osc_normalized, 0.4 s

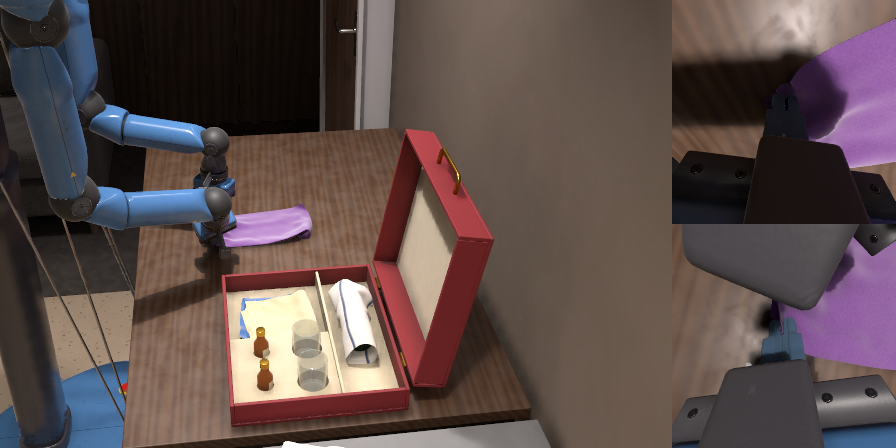R 361 45 26, -3 61 -79, 92 32 21, 2. L 366 146 18, -6 4 -100, 86 -50 -7, 1. Base. Camera 366 -1736 1172, 14 84 -53, 99 -16 1

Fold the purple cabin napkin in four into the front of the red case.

[0.000, 0.000, 0.000, 0.000, 0.000, 0.000, 1.00, 0.090, -0.018, 0.001, 0.025, 0.043, 0.000, 1.00, 0.000, 0.000, 0.000]
